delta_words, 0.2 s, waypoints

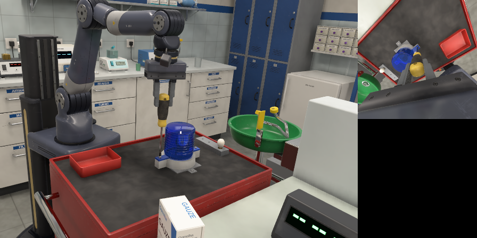R -29 251 874, -1 100 2, -95 0 -31, 31. Camera 1358, 2 33 95, 100 -7 0

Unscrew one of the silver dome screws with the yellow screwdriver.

R left 2 down 2 near 2 ccw 29 close 9
